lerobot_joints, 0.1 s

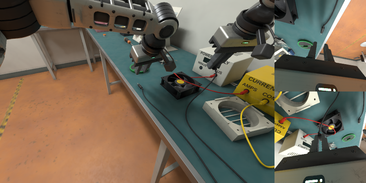R joints 112 50 -91 101 93 -84 39, 507 -208 143, 39 9 -92, -22 98 0, 10. L joints 117 5 -112 79 91 -84 103, 541 36 90, 42 27 -87, -55 84 0, 24. Torso joints 234. Base. Head 6 39. Camera 125 9 319, 77 8 -63, 10 -99 0
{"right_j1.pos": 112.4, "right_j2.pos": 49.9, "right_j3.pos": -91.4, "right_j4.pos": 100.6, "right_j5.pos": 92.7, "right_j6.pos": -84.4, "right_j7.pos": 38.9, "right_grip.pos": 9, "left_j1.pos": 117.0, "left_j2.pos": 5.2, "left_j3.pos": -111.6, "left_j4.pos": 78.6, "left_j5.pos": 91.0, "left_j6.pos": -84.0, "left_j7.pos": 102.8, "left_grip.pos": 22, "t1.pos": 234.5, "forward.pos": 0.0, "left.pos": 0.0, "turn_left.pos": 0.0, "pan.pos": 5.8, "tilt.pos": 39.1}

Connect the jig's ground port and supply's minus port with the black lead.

{"right_j1.pos": 112.4, "right_j2.pos": 49.8, "right_j3.pos": -91.4, "right_j4.pos": 100.6, "right_j5.pos": 92.7, "right_j6.pos": -84.4, "right_j7.pos": 38.9, "right_grip.pos": 0, "left_j1.pos": 115.6, "left_j2.pos": 5.2, "left_j3.pos": -112.3, "left_j4.pos": 79.6, "left_j5.pos": 89.7, "left_j6.pos": -83.1, "left_j7.pos": 104.2, "left_grip.pos": 21, "t1.pos": 234.4, "forward.pos": 0.0, "left.pos": 0.0, "turn_left.pos": 0.0, "pan.pos": 5.7, "tilt.pos": 39.1}
